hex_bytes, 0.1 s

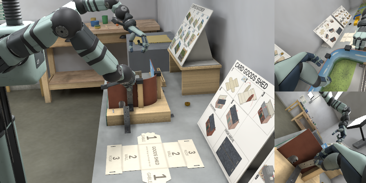R -56 447 1230, 13 89 43, 2 -44 90, 0, tips 12 36 104, 20 45 106, 5 47 106, -8 32 49. L -16 329 1428, -12 95 -29, -93 0 38, 43, tips 12 -11 104, 20 -67 105, 5 -68 106, -8 -34 55. Base. Camera 590, -2 35 94, 100 5 0

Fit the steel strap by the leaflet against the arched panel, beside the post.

7FC7FC810800800800FFF80080080080080080080080080080080080080080080080080080075A800800800800800800800800800800800800800800800
